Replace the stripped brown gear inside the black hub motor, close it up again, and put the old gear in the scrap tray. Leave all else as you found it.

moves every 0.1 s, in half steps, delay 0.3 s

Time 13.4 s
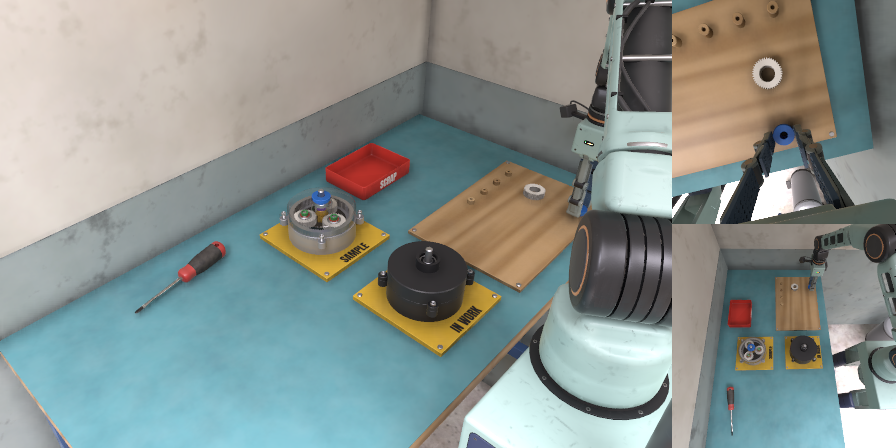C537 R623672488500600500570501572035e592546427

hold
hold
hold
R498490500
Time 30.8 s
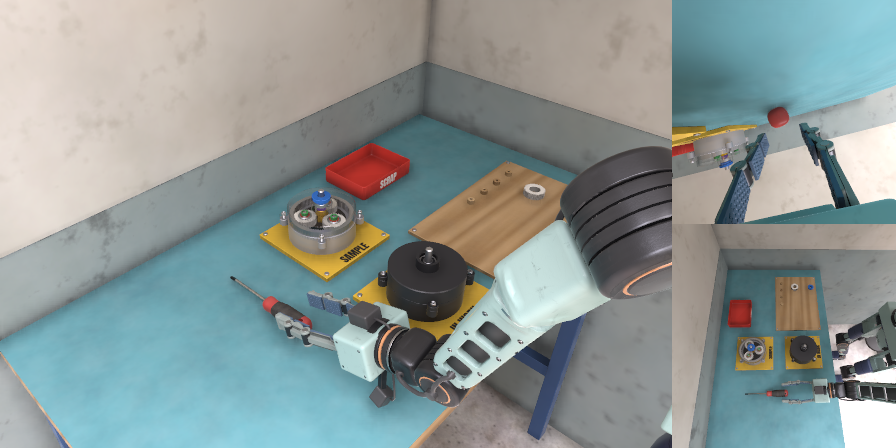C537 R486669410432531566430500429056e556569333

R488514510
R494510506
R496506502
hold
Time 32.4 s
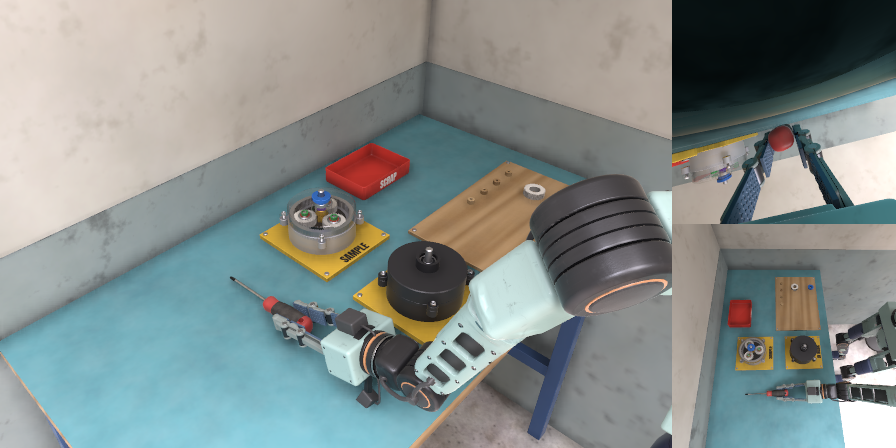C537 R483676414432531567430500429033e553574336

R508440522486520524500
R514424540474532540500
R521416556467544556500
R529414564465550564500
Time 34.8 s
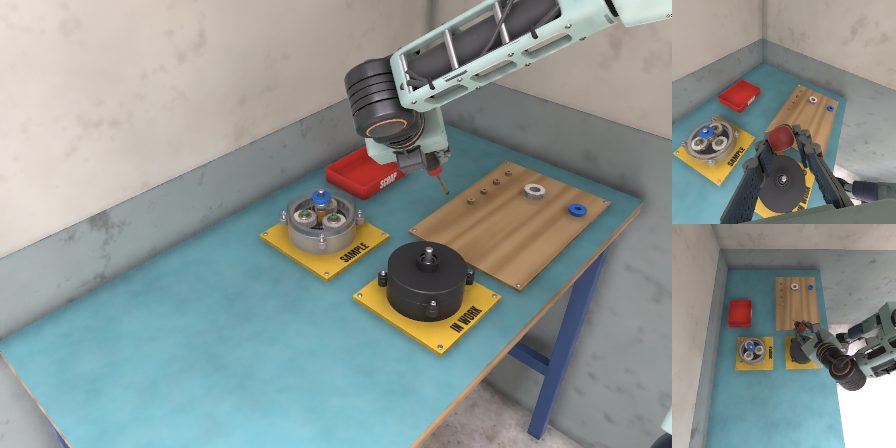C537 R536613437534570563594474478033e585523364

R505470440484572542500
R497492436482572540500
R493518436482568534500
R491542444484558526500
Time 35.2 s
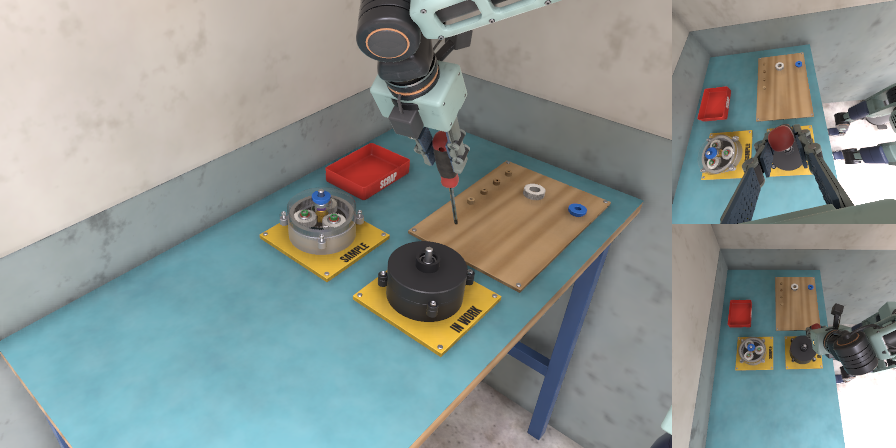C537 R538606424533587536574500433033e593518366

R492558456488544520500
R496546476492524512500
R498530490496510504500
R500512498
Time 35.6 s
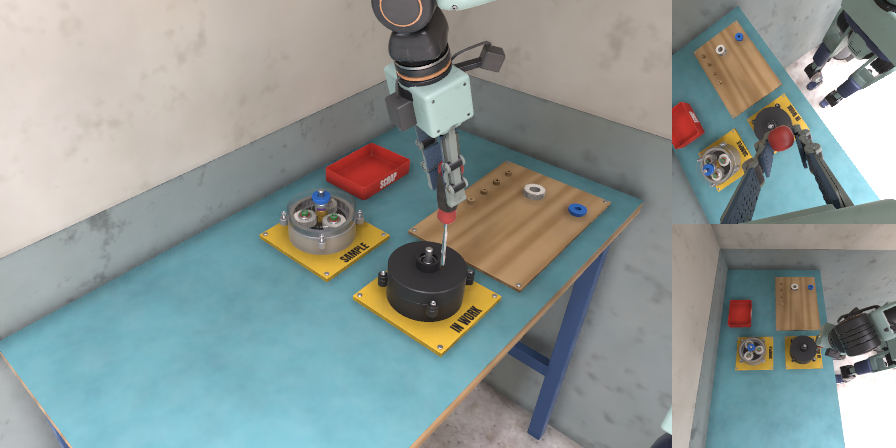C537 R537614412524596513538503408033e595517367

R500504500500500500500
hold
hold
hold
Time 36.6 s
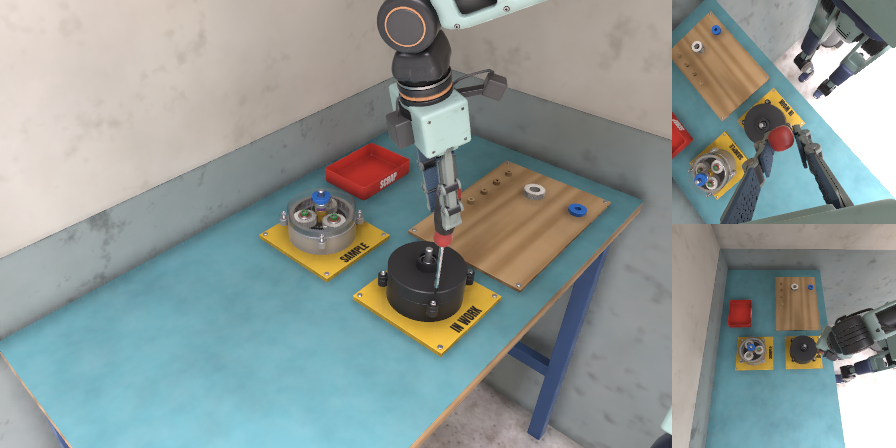C537 R537618411522597510534502406033e594517368

R500522502
R500518500
R500514500
R502514500
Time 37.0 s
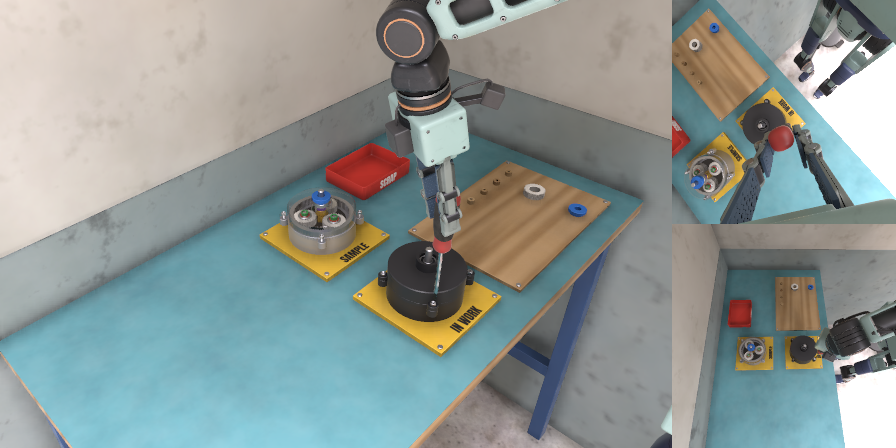C537 R537622411523597510534502406033e593518368

R500516500
R500518500
hold
hold
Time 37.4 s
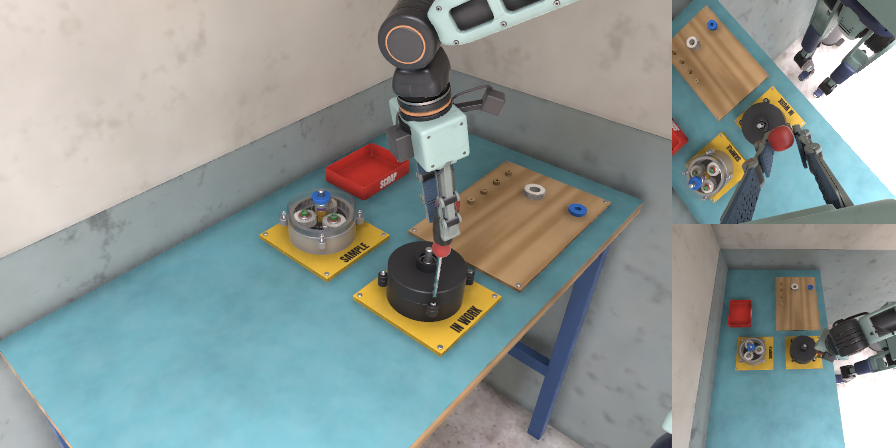C537 R537623411522597510534502406033e592518368

R500512504496500504500
R498506506494500510500
R498504504492500516500
R500504502492500520500
R500504500492500522500
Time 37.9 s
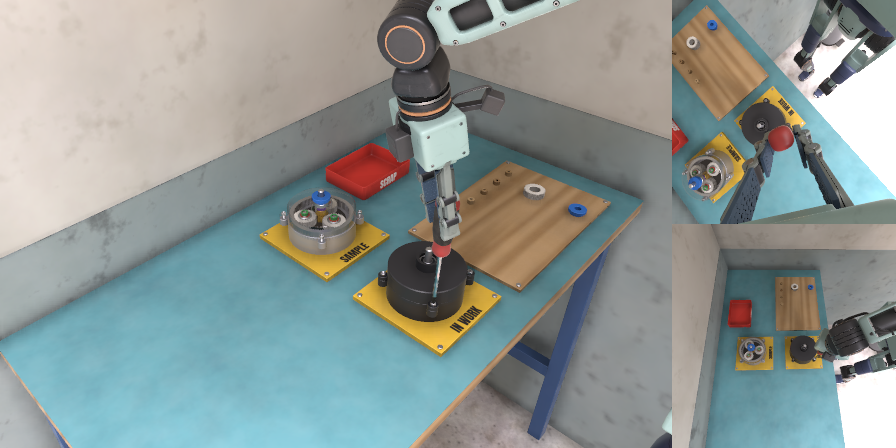C537 R537623412521597508534501406033e593517369

R500504498492500520500
R498504498492500518500
R498504498492500516500
R498504498494500514500
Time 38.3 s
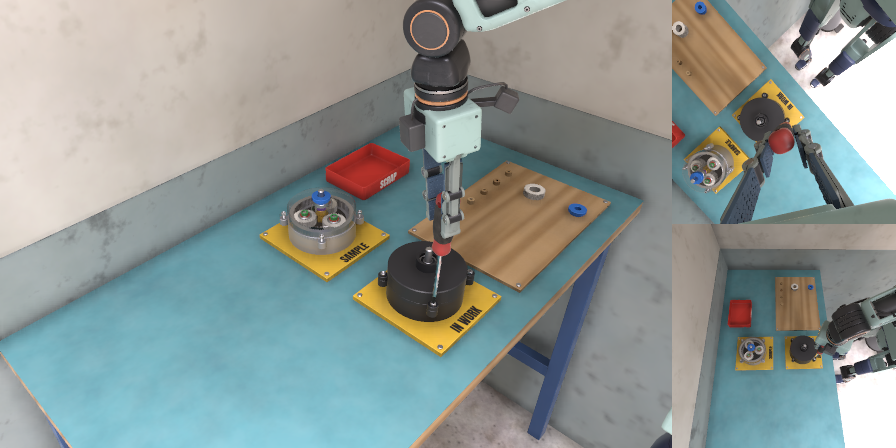C537 R538623413509600504534501406033e601514370

R498504498496500510500
R496506496498500504500
R496506496498500500500
hold
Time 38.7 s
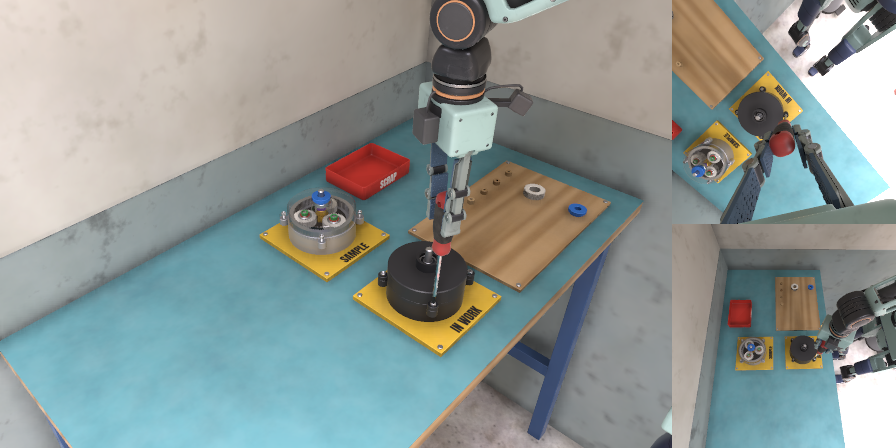C537 R538622413500600501534501406032e605513371

hold
R498504500498452500500
R496504500498404500500
R498504500498386500500
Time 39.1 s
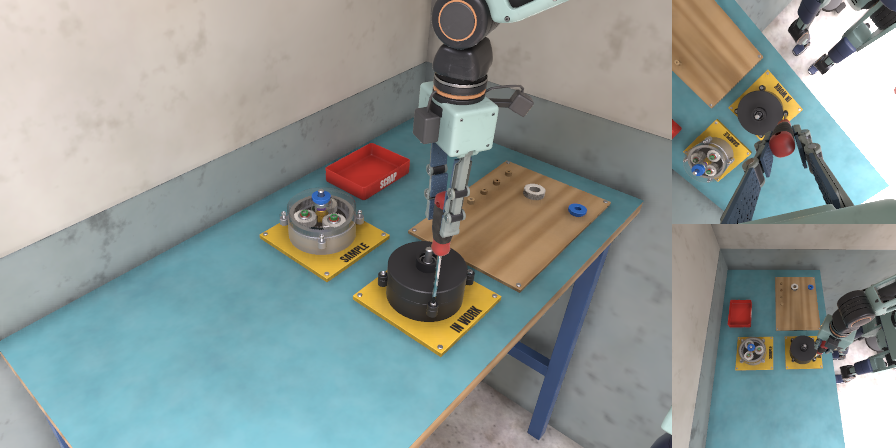C537 R538622413500600501534501406032e604513371

R498502498500386500500
R498502496500386500500
R498502496502384500500
R500502496500386500500
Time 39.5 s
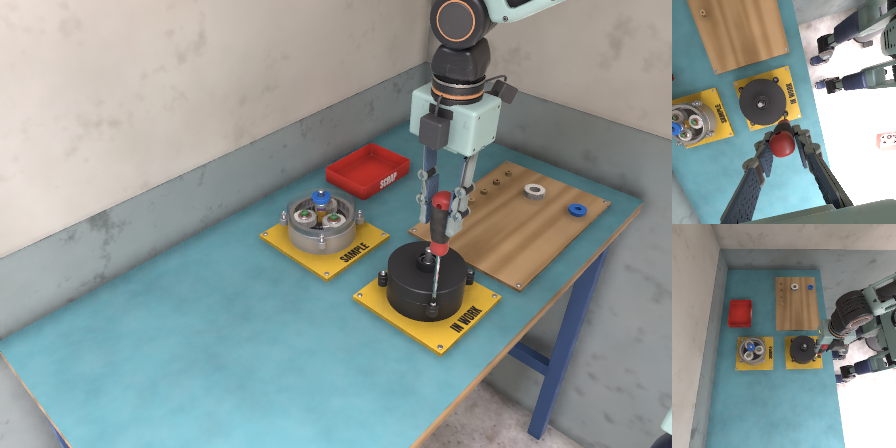C537 R537623413500600500584500446032e605513373

R502502496500386500500
R502502496500384500500
R502502496502386500500
R504502496502386500500
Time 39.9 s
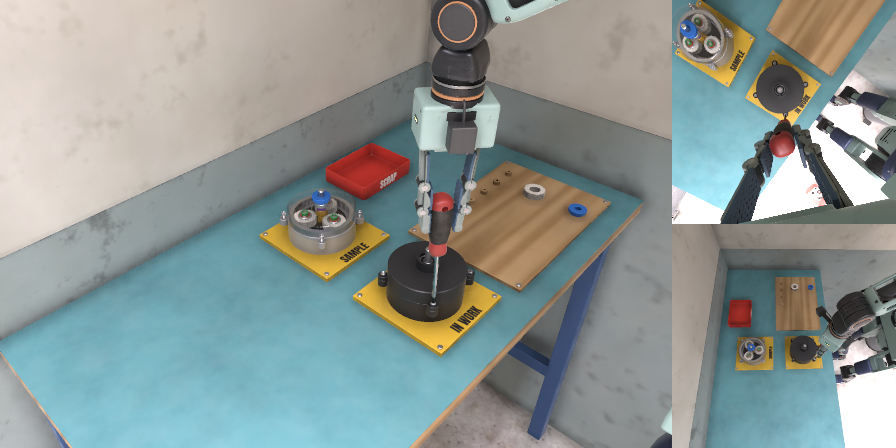C537 R537623412500600500596500529032e607512375

R504502498500386500500
R504502500500386500500
R504502500500386500500
R504502500502386500500
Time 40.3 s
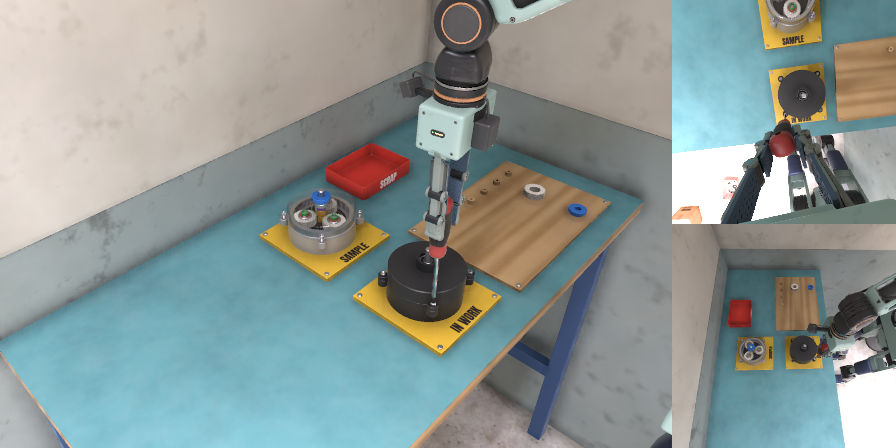C537 R538623411500600500541500591032e608512377

R504502500502386500500
R504502502500386500500
R504502504500384498500
R502502504500384498500
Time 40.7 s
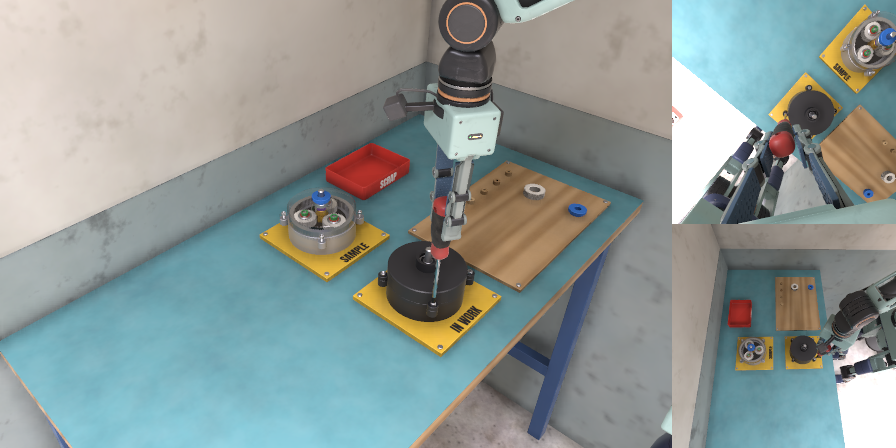C537 R539623411500600500458500591032e610512378

R502502504502386500500
R502502506500386500500
R500502506500394498500
R500502502502434498500
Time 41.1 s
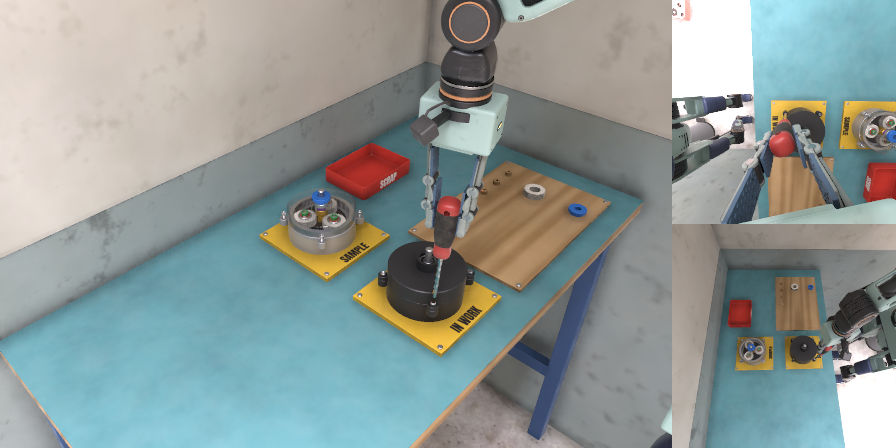C537 R539623411500600500404500528032e611512380

R502502500502474500500
hold
hold
R498496500
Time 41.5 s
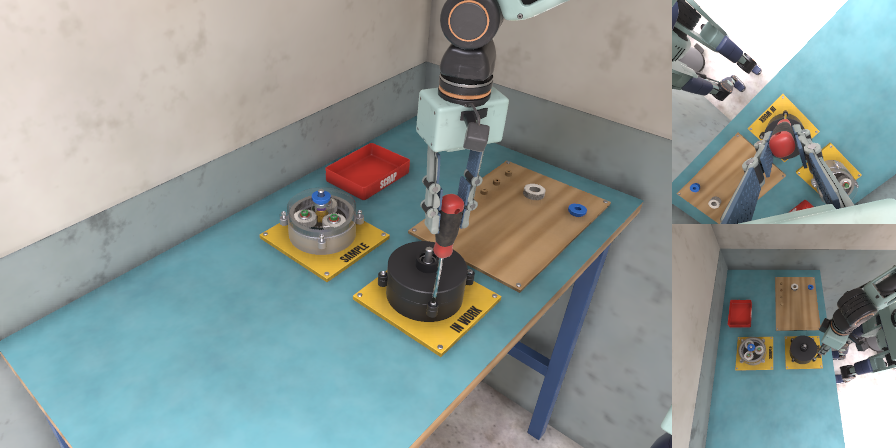C537 R539623412500600500406500467032e612512382

R498490500500510498500
R498490498500548498500
R500496496500590500500
R498498494500610500500
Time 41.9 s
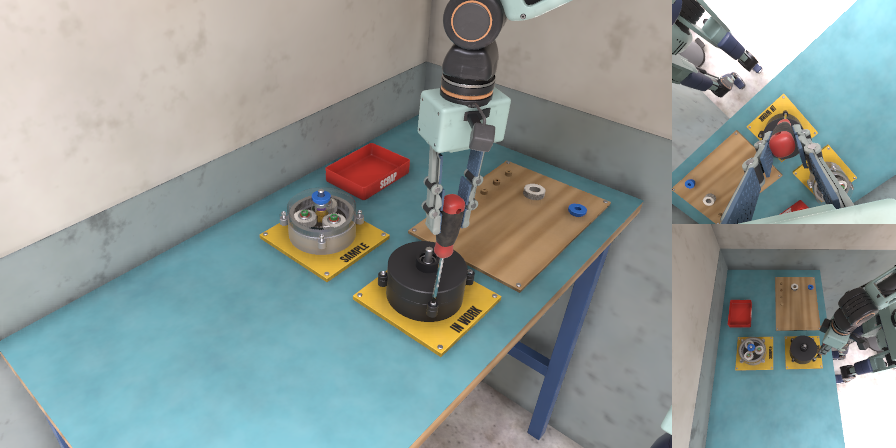C537 R539622412500600500406500467032e612512382

R498498496500612500500
R498500496500614500500
R498500496500614502500
R496500496500614502500
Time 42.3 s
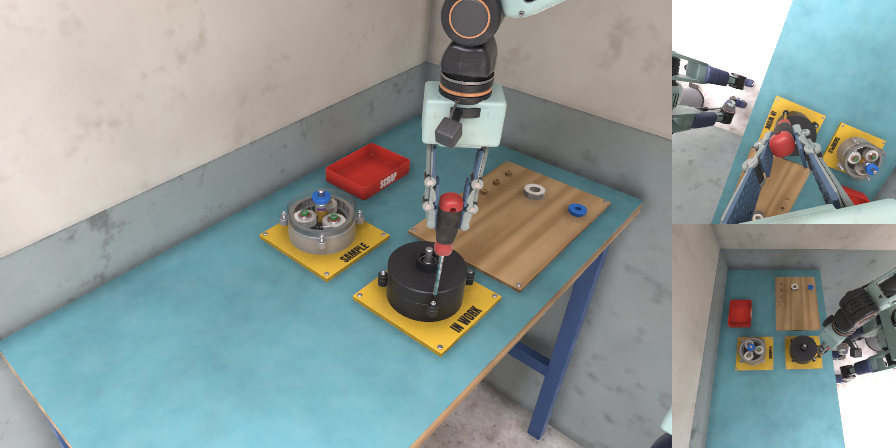C537 R539621411500600500405500532032e611512380

R496498498498614500500
R496500500498616500500
R496500500498616500500
R496500500500614500500
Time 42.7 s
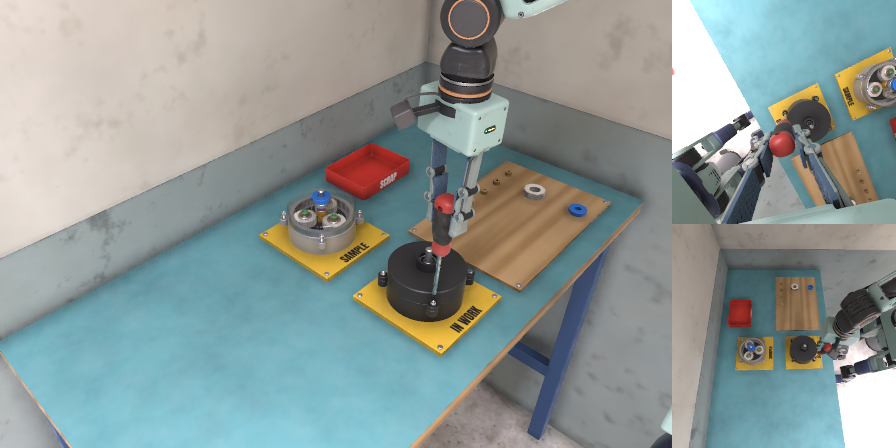C537 R538621411500600500461500592032e610512378

R494500502500616500500
R496500502500612500500e490502486
R498498504500612500500
R498498504500616502500
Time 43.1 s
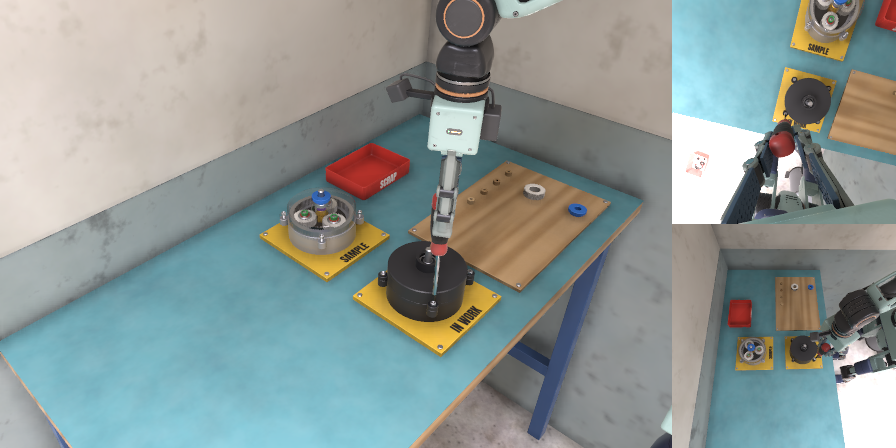C537 R537621411500600500545500589032e609512377

R498500504500616502500
R500500504498614500500
R500500504498614500500
R500500504500614500500
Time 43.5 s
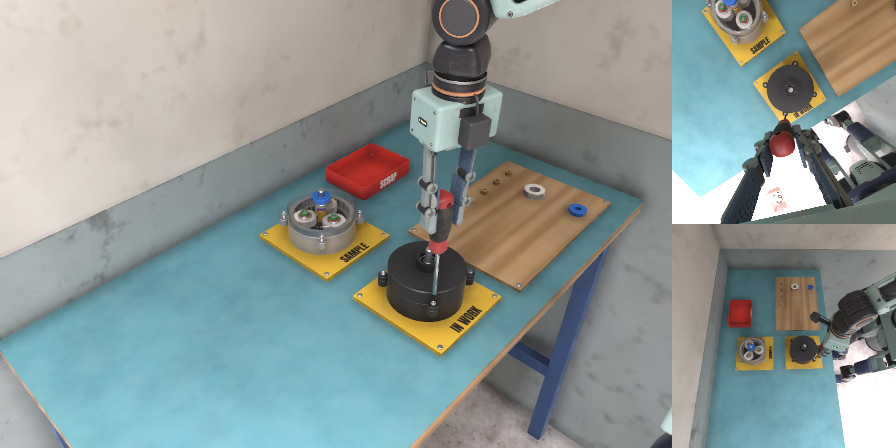C537 R537621412500600500597500525032e607512374

R502498504500616500500
R504498504500616500500
R504500504500608500500
R502502502500566500500
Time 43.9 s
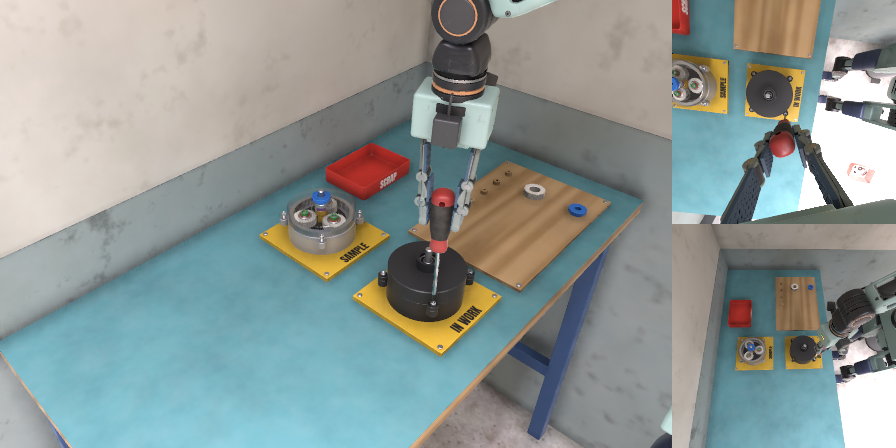C537 R537621413500600500583500444032e606512373

R502500500500524500500
R500500500500504500500
R500500500
R500500500
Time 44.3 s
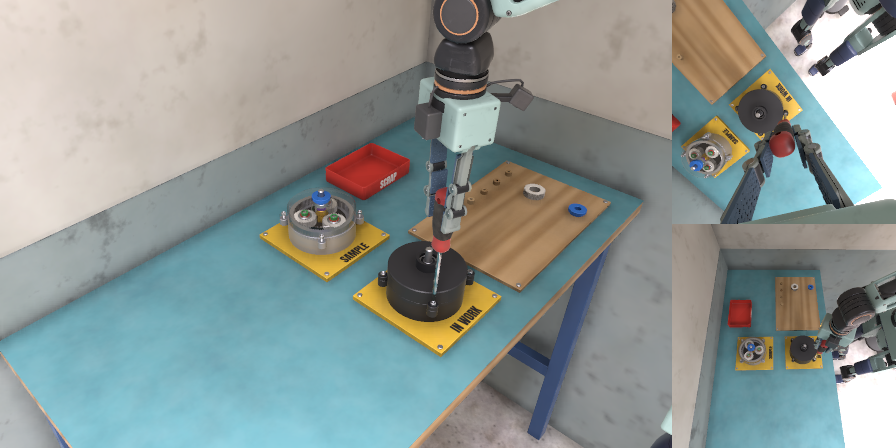C537 R538621413500600500534500406032e606512372

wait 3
R500500500
R500504500
R500508500
R500510500
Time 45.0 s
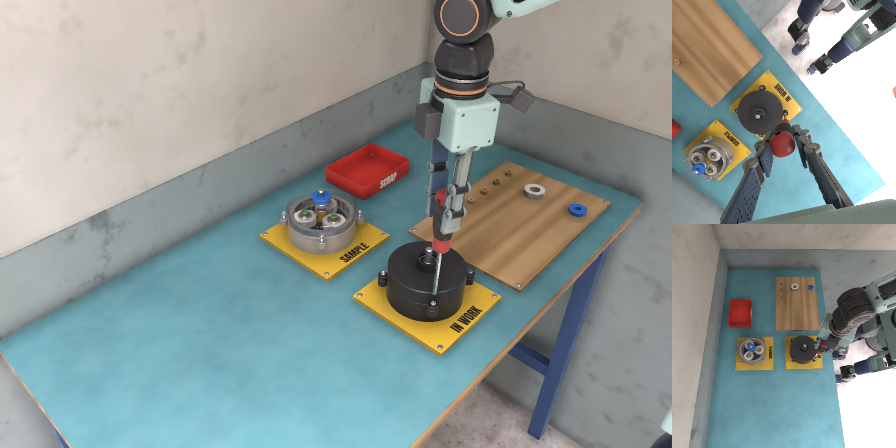C537 R538621413500600500534500406032e606512372

R500508498500492500500
R498504498500454500500
R498504498500410500500
R498504496500388500500
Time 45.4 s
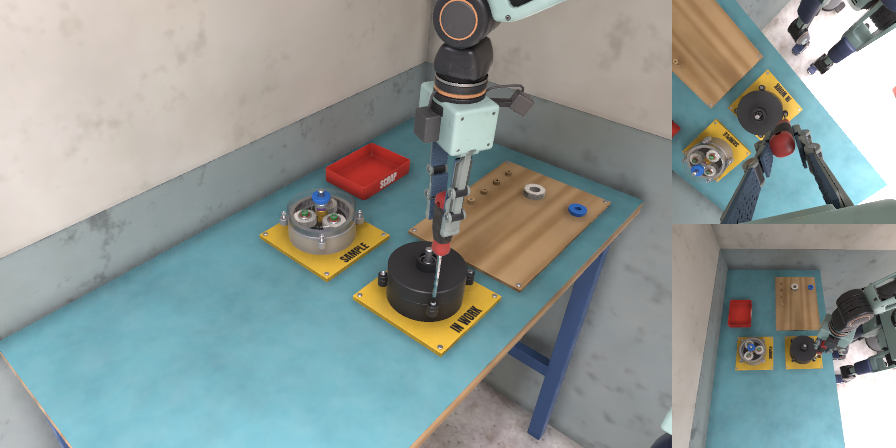C537 R538623413500600500536500407032e605513372

R498504496500386500500
R498504496500384500500
R498504496500384500500
R500504494500382500500
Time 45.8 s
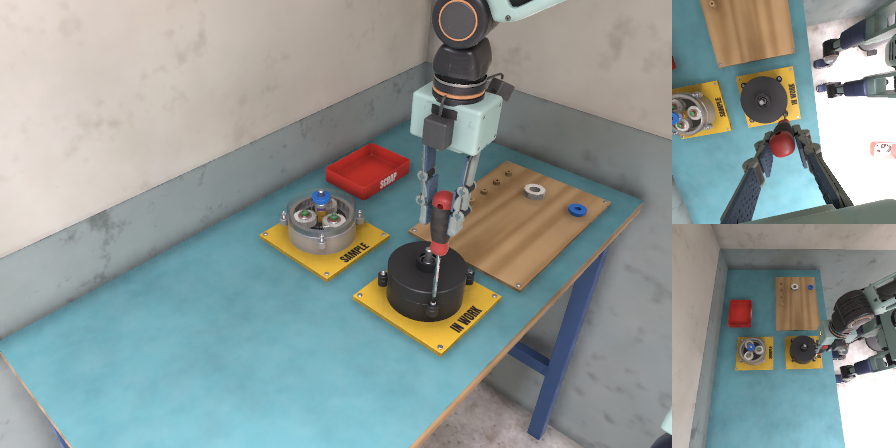C537 R537623412500600500590500456032e606513374

R502504494500386500500
R502504496500386500500
R502504496500382500500
R504504496500382500500
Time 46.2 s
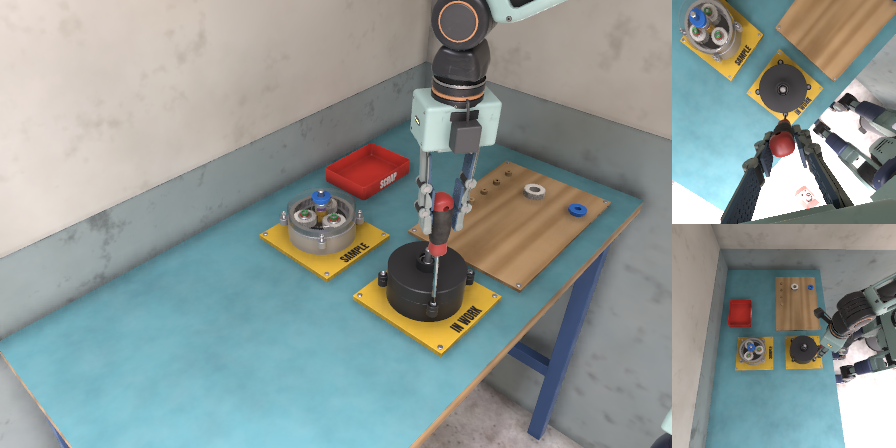C537 R537623411500600500593500538032e607512376

R504504498500386500500
R504504498500384500500
R504504500500386500500
R504504500500382500500
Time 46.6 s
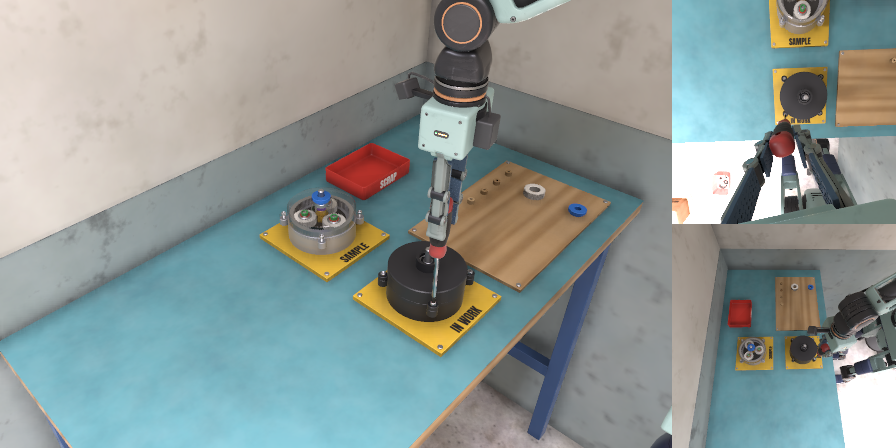C537 R538623411500600500531500595032e609512377

R504504502500384500500
R504504502500386500500
R504504502500384500500
R502504504500382500500
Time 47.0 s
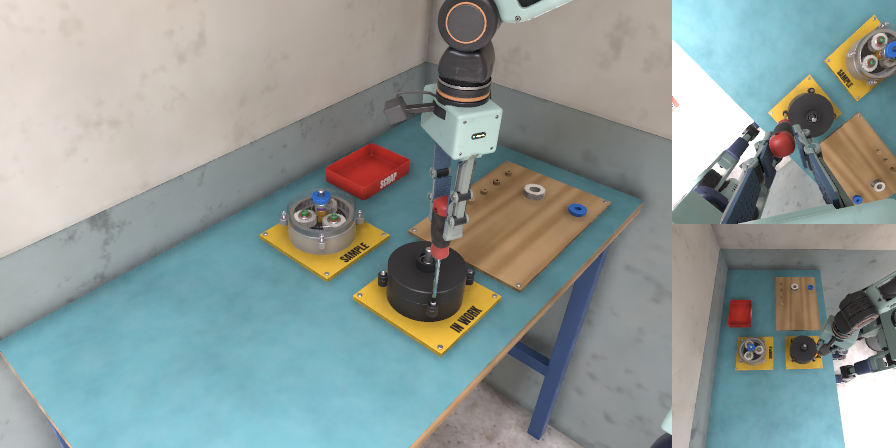C537 R538622411500600500449500586032e610512379

R502504504500384500500
R500504504500386500500
R500504504502394500500
R500504502500432500500
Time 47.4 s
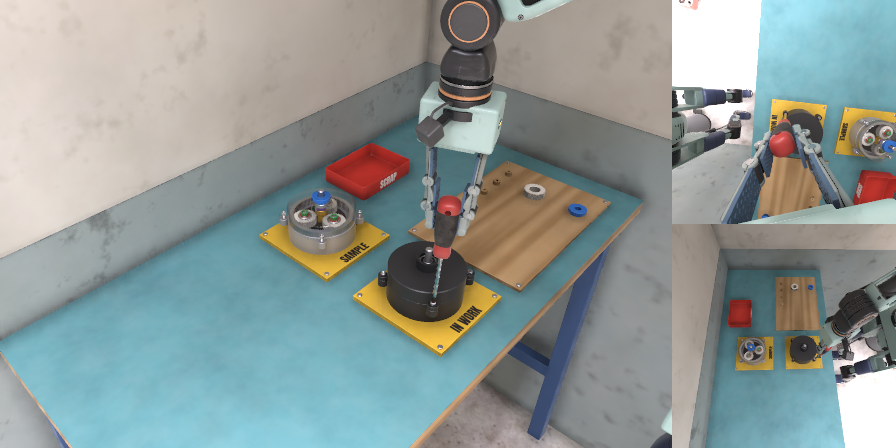C537 R539622412500600500401500517032e611512381

R500506502500472500500
hold
hold
R500496500
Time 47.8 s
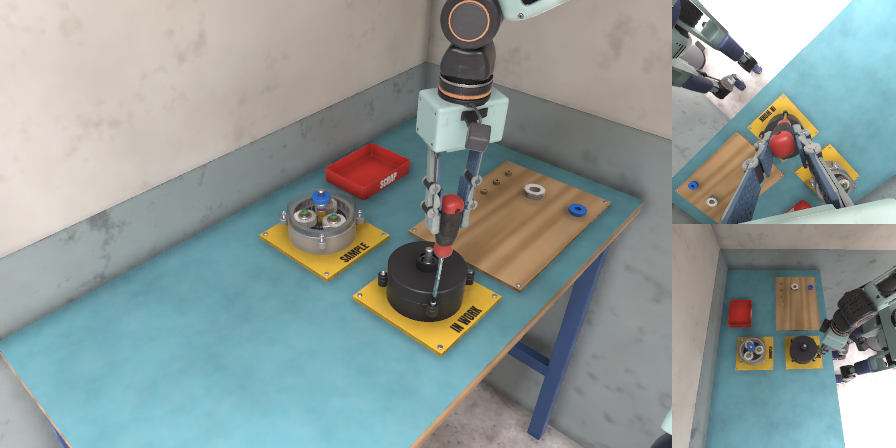C537 R539622412500600500406500467032e612512383

R500490500500508500500
R502490498500548500500
R502494494500590500500
R500498494500610500500
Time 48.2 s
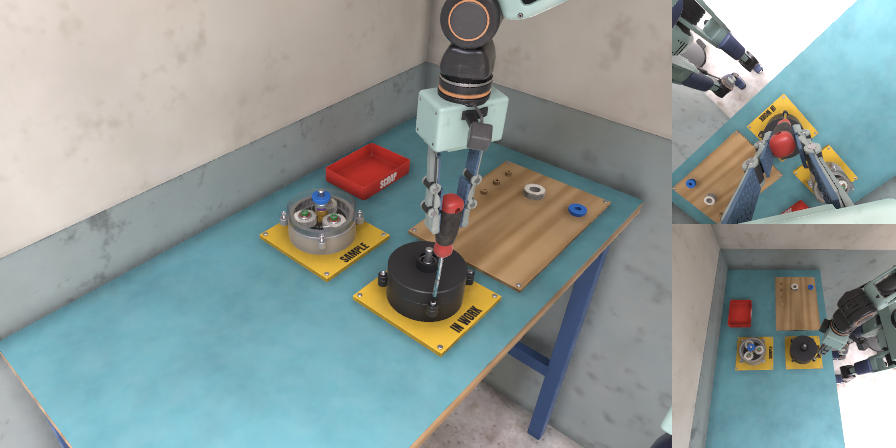C537 R539622412500600500405500468032e612512382

R498500496500614500500
R498500496500614500500
R496500496498616500500
R496500498498616500500
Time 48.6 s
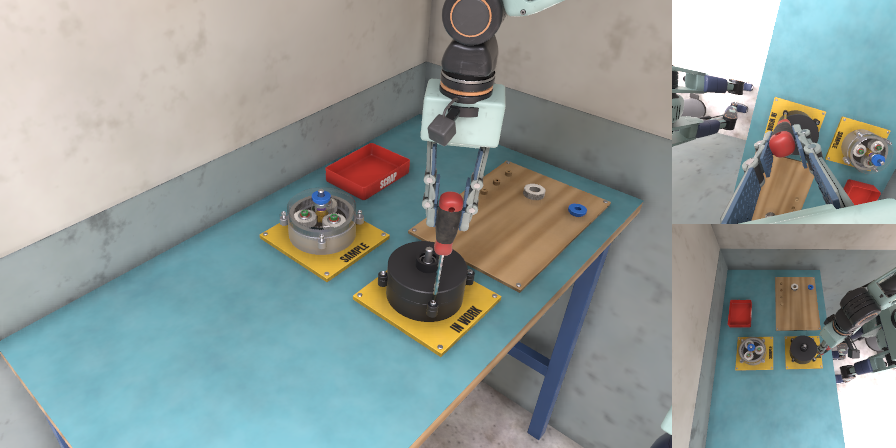C537 R539621411500600500409500541032e612512380

R496500500500616500500
R496500498500614500500
R496498498500612500500
R496500500500616500500e490500486
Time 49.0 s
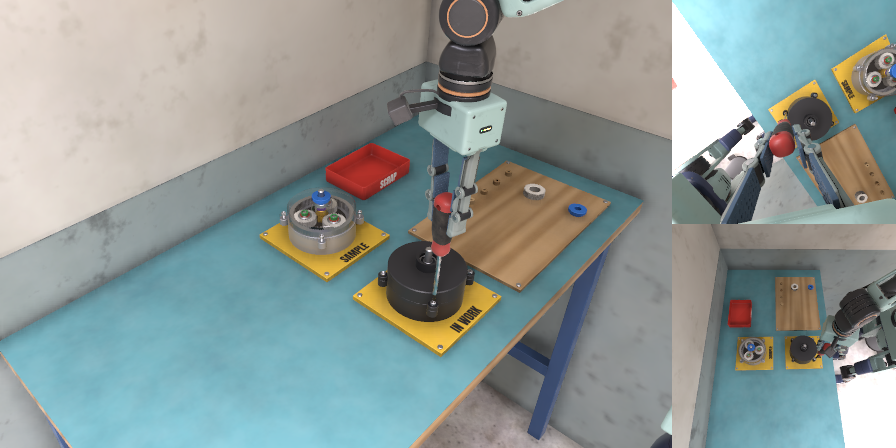C537 R538621411500600500472500596032e610512379

R496500502500614500500
R496500502500616502500
R498500504500614502500
R498500504498614500500
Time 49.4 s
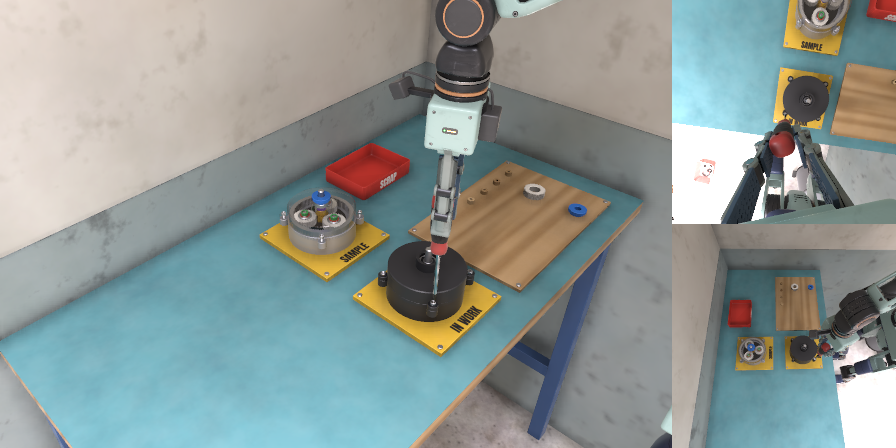C537 R537621411500600500554500584032e609512376

R498500504498614500500
R498498504500614500500
R502498504500612500500
R502500504500614500500
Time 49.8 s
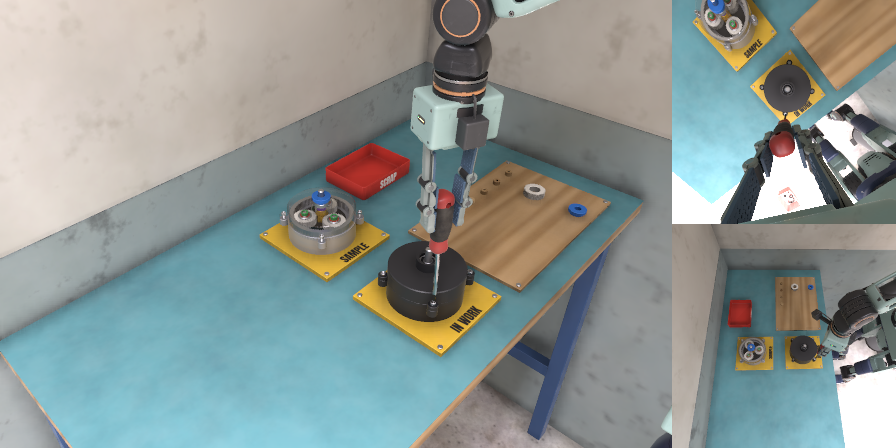C537 R537621412500600500599500514032e607512375

R502500504500616500500
R502498504500614500500
R504500502500606500500
R504500502500568500500
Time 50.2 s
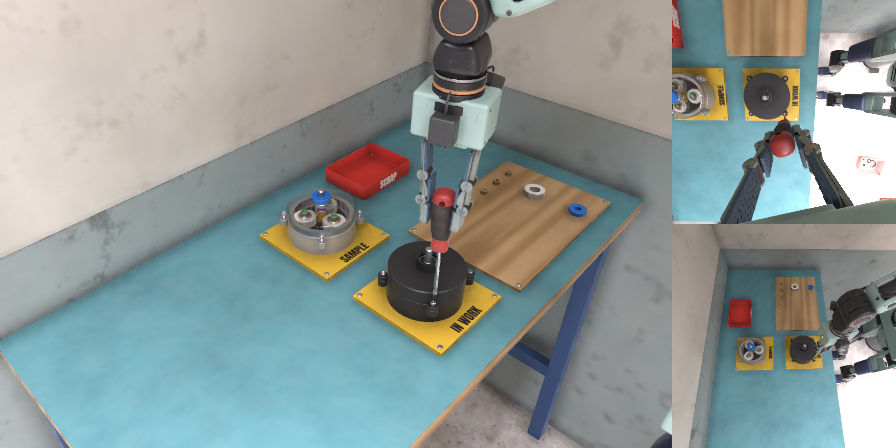C537 R537621413500600500575500434032e606512374

R500500500
R500502500
R500504500500500500500
R500508500
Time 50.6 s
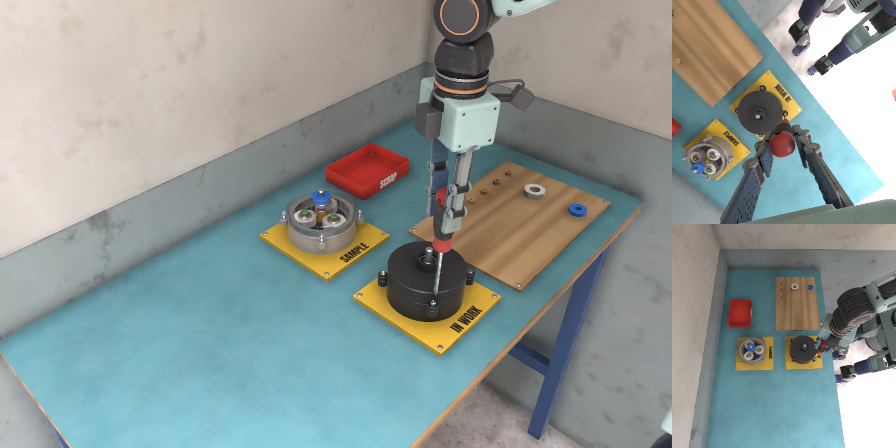C537 R538621413500600500534500406032e606512372

R500510500500492500500
R498508498500452500500
R498504498500410500500
R498504496500388500500
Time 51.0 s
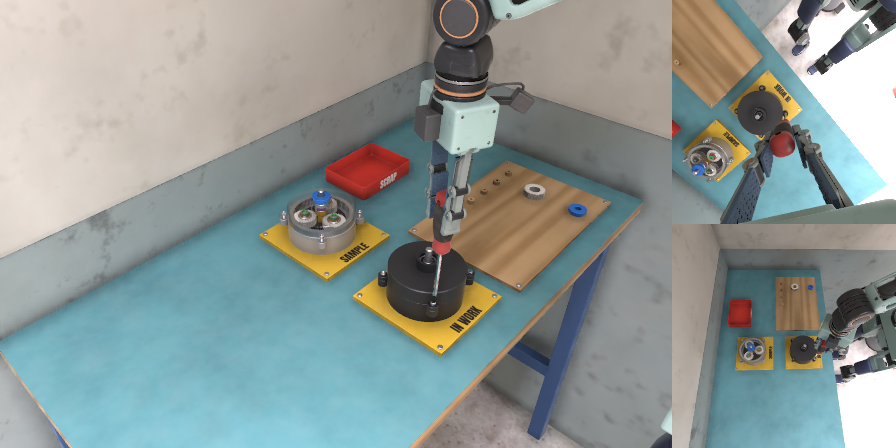C537 R538622413500600500536500407032e605512373

R498504496500386500500
R498504496500384500500
R500504496500386500500
R500504496500384500500
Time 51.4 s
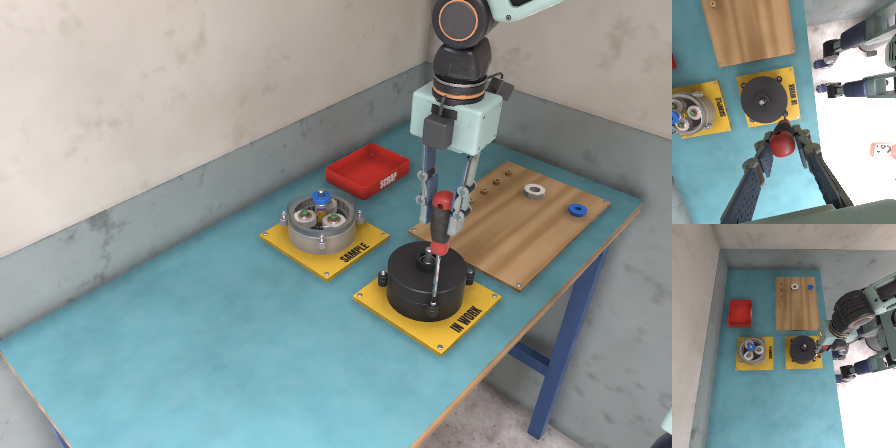C537 R537622412500600500590500456032e606512374

R502504496500384500500
R502504496500382500500
R502504496500384500500
R504504496500384500500
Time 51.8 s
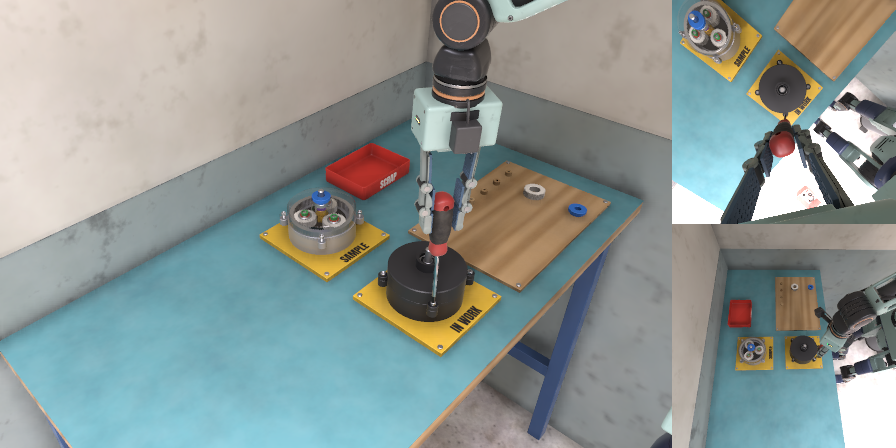C537 R537622411500600500592500539032e607512376

R504504498500384500500
R504504498500384500500
R504504500500382500500
R504504500500384500500
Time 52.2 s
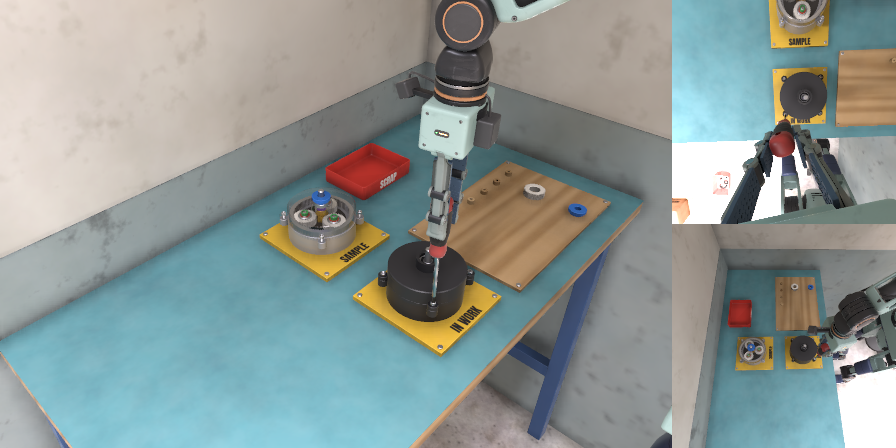C537 R538622411500600500532500595032e609512378

R504504502500384500500
R504504502500386500500
R504504502500382500500
R502504504502384500500
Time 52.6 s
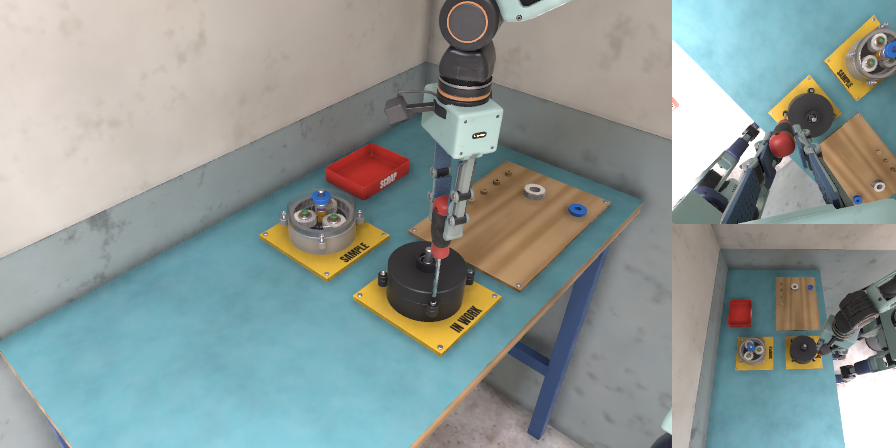C537 R539622411500600500449500586032e610512380

R502504504502384498500
R500504506500386498500
R500504506500390500500
R502504504500430500500
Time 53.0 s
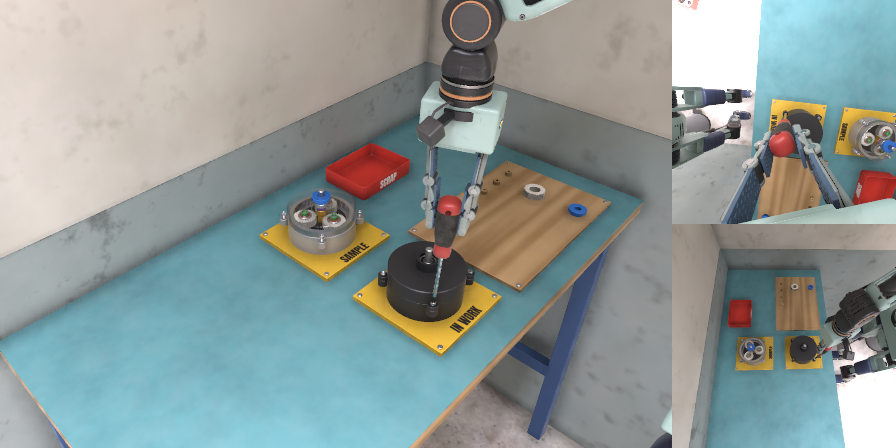C537 R539622411500600500402500518032e611512382

R500504500502476500500
hold
hold
R500496502
